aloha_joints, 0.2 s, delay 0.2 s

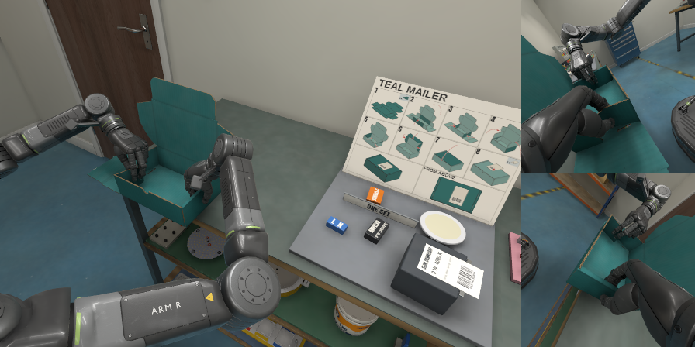R joints 71 36 -56 85 93 -77 -46, 535 -121 842, 3 1 -100, 7 100 1, 7, tips 15 35 124, 23 56 124, 7 58 124, -10 43 54, -22 42 51. L joints 63 29 -43 71 106 -88 -58, 514 107 839, -22 -30 -93, 2 95 -31, 0, tips 15 -43 123, 24 -54 126, 6 -58 127, -10 -43 56, -22 -42 51. Torso joints 205. Base. Camera 82 -540 1441, 67 36 -65, 49 -87 3
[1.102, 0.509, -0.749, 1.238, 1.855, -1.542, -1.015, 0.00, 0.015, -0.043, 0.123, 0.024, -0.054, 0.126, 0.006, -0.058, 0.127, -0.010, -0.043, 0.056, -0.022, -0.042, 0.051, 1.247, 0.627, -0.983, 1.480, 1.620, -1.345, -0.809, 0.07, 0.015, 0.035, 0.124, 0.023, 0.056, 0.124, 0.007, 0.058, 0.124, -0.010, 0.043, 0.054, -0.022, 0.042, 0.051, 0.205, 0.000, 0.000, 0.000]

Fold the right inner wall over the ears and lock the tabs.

[1.103, 0.509, -0.748, 1.241, 1.856, -1.543, -1.010, 0.00, 0.016, -0.043, 0.123, 0.024, -0.053, 0.125, 0.006, -0.057, 0.126, -0.010, -0.043, 0.057, -0.022, -0.042, 0.052, 1.242, 0.618, -0.991, 1.454, 1.626, -1.359, -0.813, 0.06, 0.015, 0.036, 0.123, 0.024, 0.056, 0.124, 0.006, 0.059, 0.124, -0.010, 0.043, 0.055, -0.021, 0.042, 0.051, 0.205, 0.000, 0.000, 0.000]
